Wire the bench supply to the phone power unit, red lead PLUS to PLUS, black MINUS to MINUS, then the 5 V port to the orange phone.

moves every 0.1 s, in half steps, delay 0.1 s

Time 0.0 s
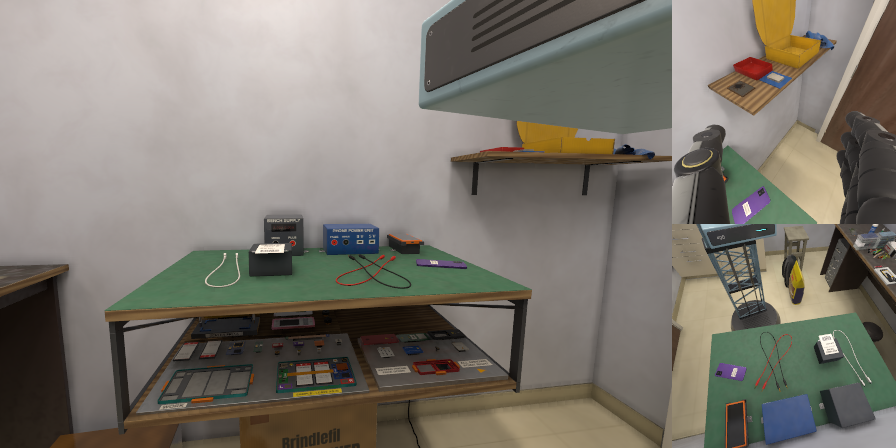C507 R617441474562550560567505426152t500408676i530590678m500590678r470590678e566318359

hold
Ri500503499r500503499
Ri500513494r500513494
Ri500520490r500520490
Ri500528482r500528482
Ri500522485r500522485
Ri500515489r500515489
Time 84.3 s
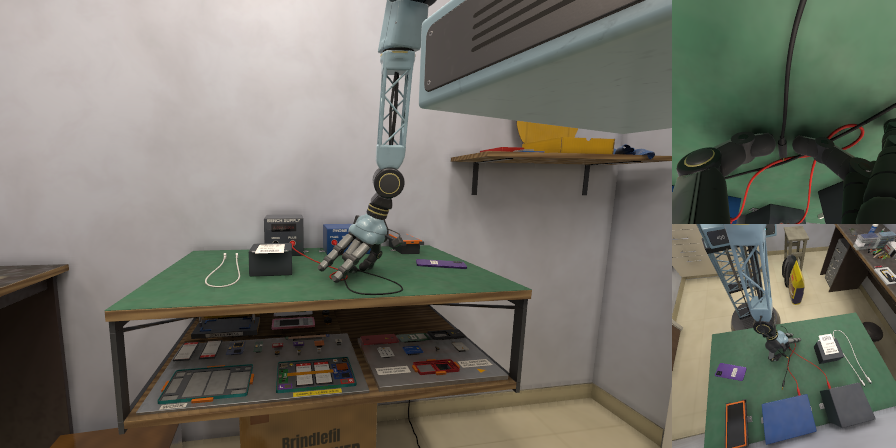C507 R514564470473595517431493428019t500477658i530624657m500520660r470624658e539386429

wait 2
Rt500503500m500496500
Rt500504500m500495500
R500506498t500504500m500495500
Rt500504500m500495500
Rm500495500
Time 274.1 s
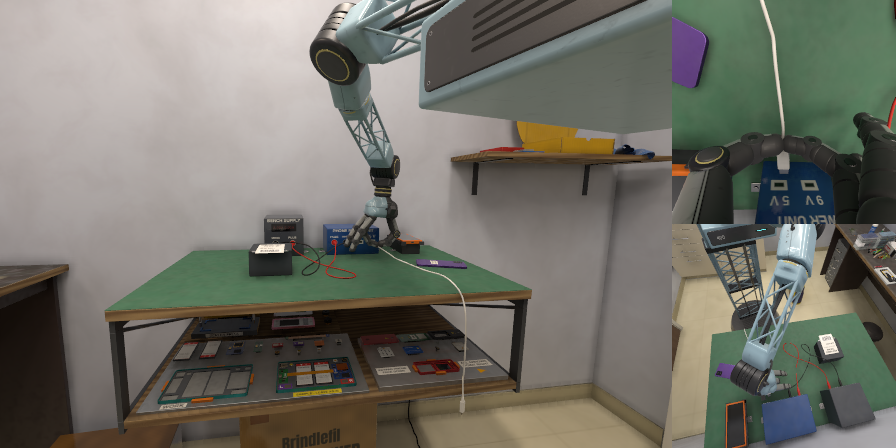C507 R535555513494600501402494481000t500488658i530601673m500507661r470605671e501429419

Ri500513491r500513491
Ri500512491
Ri500512490r500512491
Ri500510492r500512491
hold
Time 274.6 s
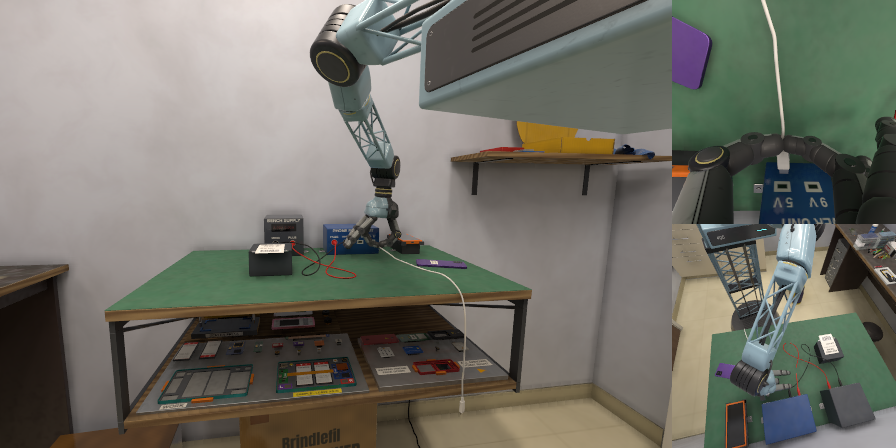C507 R536555513495600500402495482000t500488658i530622659m500507661r470610668e501430419

hold
R495494505
R495494503
R494494499501508506500
R495494495
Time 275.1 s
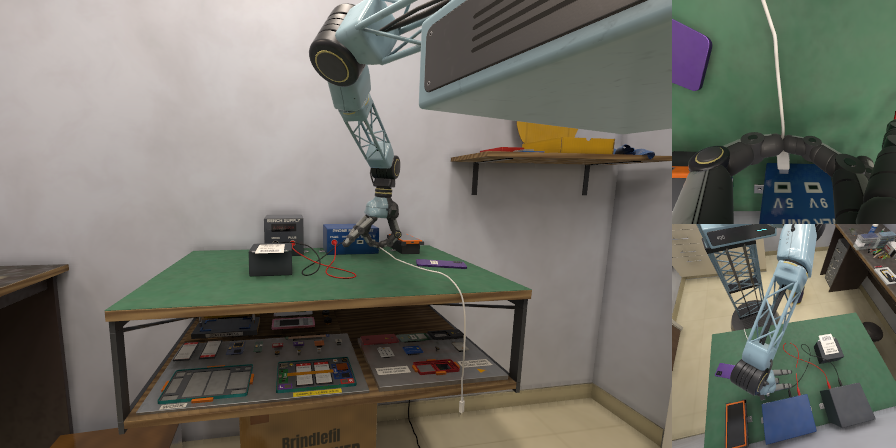C507 R536555512494600501402495482000t500488658i530627655m500507661r470611667e501430418

R497494495
R497494495499506506500
hold
hold
hold
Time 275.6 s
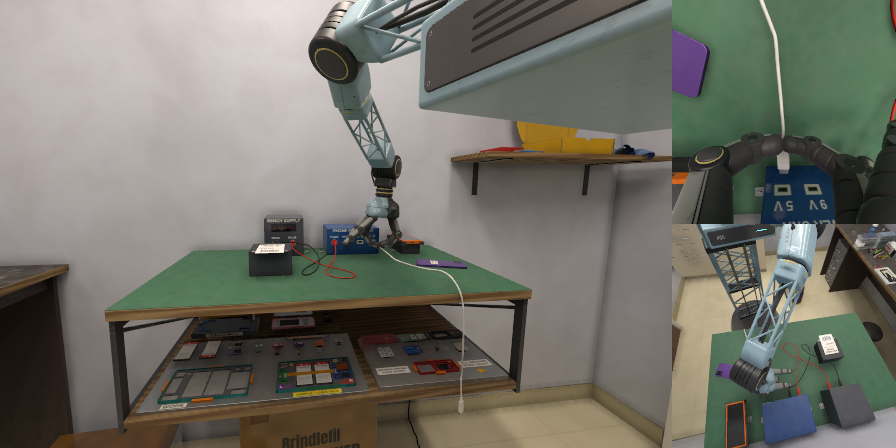C507 R536555511494600500401494485000t500488658i530627655m500507661r470611667e500429418

R498492500t500506496i500498502m500485490r500513490
R498490498t500505497i500496503m500490494r500510492
R497488495t500510494i500493506m500483489r500504497
R499490494501502504500t500514491i500493506m500477483r500492506
Rt500511493i500492506m500481487r500492506
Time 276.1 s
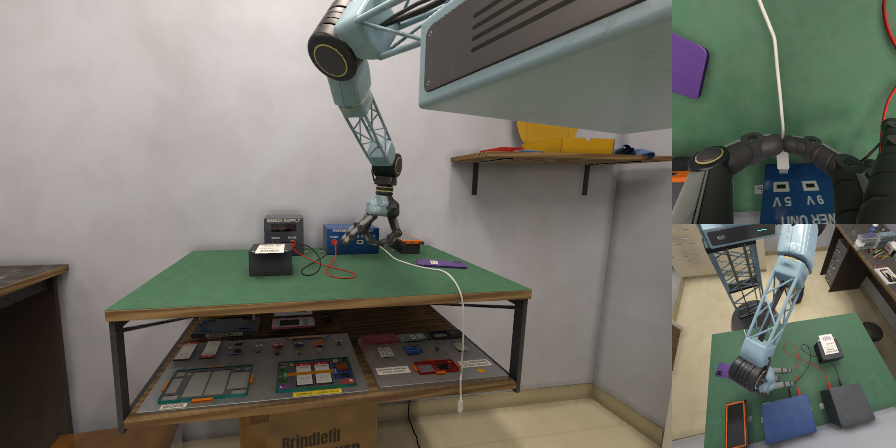C507 R536553510492600500401492485000t500488658i530621660m500507661r470618662e500427418

Rt500508495i500492506m500487491r500492505
Rt500507496i500492506m500488493r500492505
Ri500492505r500492505
Ri500509493r500507495
Ri500512491r500513491
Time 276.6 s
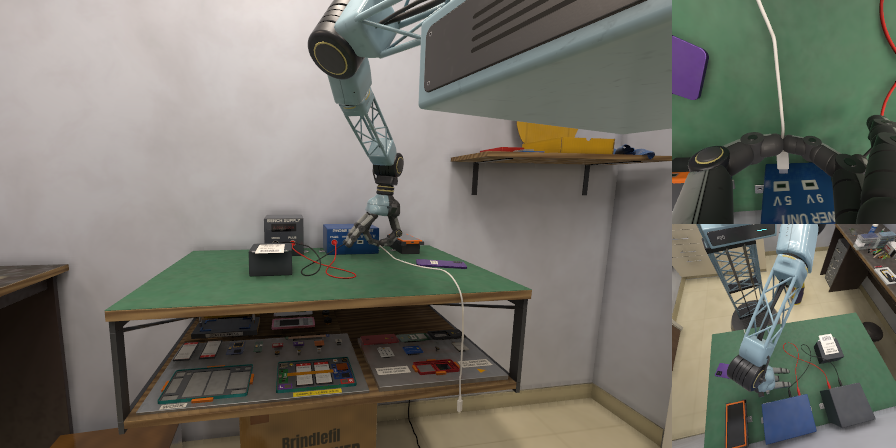C507 R536553510491600501401492486000t500488658i530611667m500507661r470606670e500426418

hold
Ri500508493r500511491
Rr500508493
Rr500507495
Rr500503498
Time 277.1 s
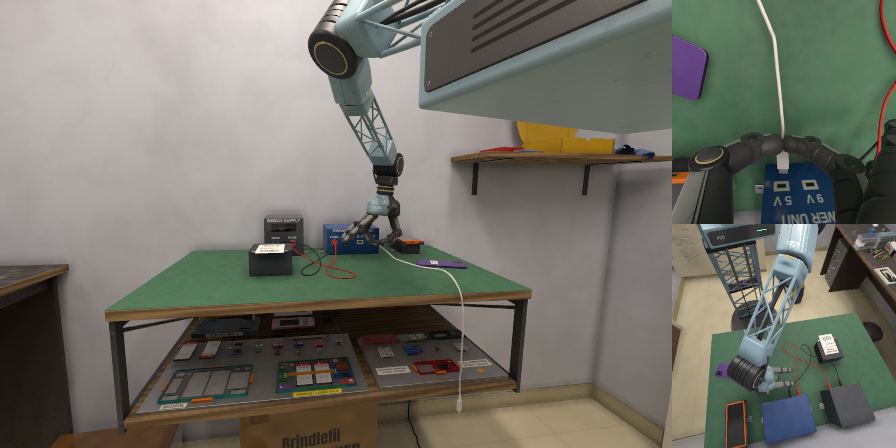C507 R536553510491600501401492486000t500488658i530626656m500507661r470624657e500426418

hold
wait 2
R500498508498498498500
R501498516499498496500
R498498526497498495500
R498498528495498493500
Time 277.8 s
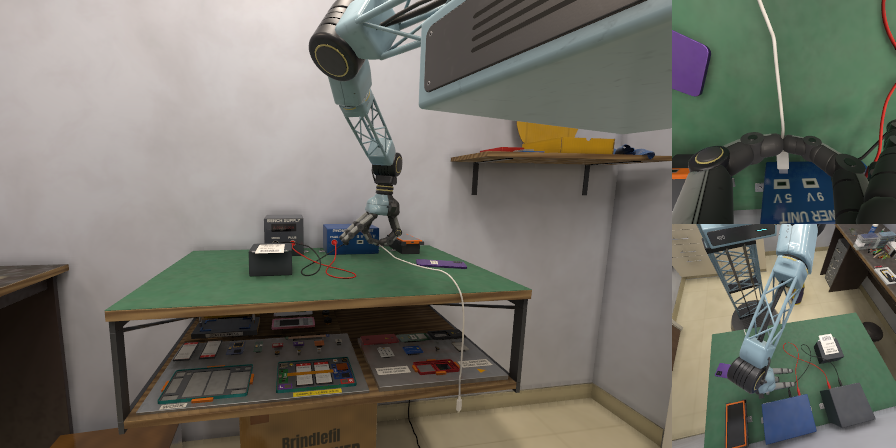C507 R536553512493600500401493485000t500488658i530626655m500507661r470625657e501428419

R498502528
R497506522
R497506514
R498504508
R499504504
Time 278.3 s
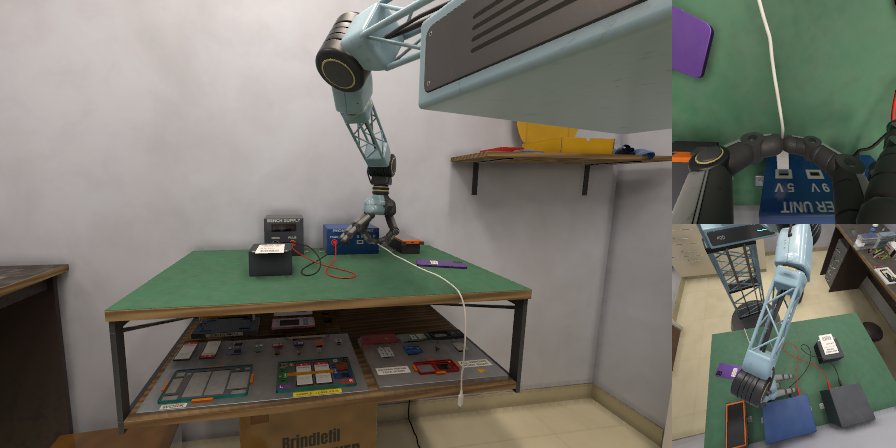C507 R535553518496600498401496484000t500488658i530626655m500507661r470625657e504432421

hold
hold
hold
hold
R499500504500498500500
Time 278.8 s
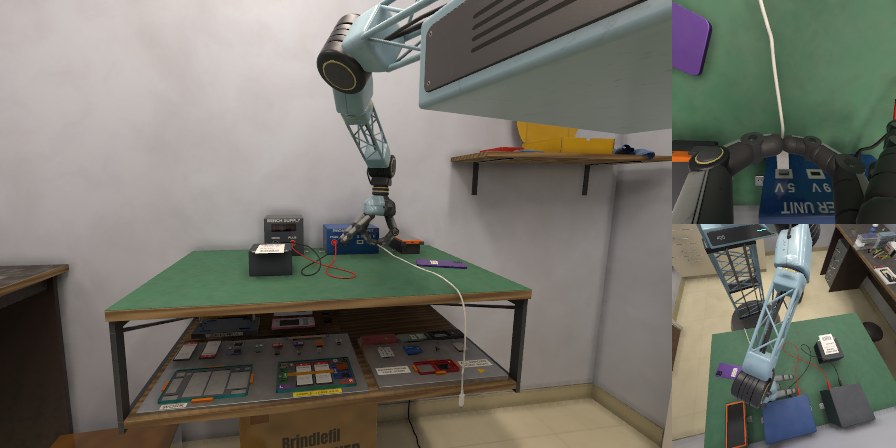C507 R535554518496600498401496484000t500488658i530626655m500507661r470625657e504433422

R497502505
R498504508
R498504508500498500500
R499502506
hold
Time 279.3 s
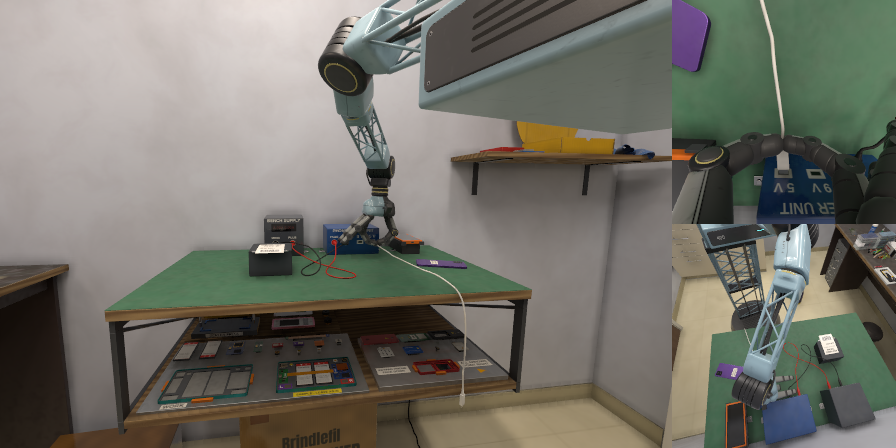C507 R535555519496600497402496482000t500487658i530626655m500507661r470625657e505434422

hold
hold
hold
R501496504502498500500
R501494504
